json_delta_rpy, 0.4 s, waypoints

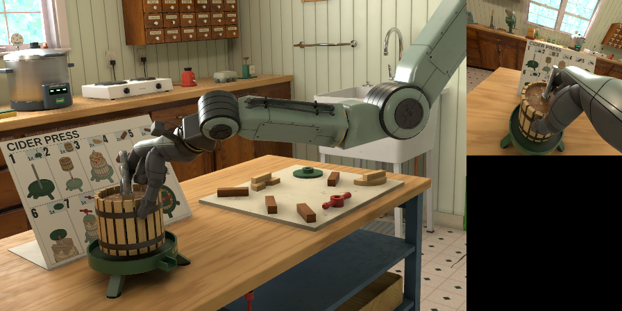R 809 -207 166, 44 -12 -89, 19 -96 22, 51, tips 18 8 149, 18 102 150, 8 54 76, -14 51 68. Base. Camera 967 839 482, -33 -92 -23, -94 34 -5

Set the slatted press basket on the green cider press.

{"arm": {"position": {"x": -2.1, "y": -0.4, "z": -14.2}, "rotation": {"roll": -0.5, "pitch": -0.3, "yaw": 0.0}, "grip": 0.31, "thumb": {"thumb_x": 2.0, "thumb_y": 32.0, "thumb_z": -4.0}, "index": {"index_x": 4.4, "index_y": -30.6, "index_z": -3.9}, "middle": {"middle_x": 0.0, "middle_y": -0.2, "middle_z": 0.2}, "ring": {"ring_x": 0.0, "ring_y": 0.0, "ring_z": -0.1}}}
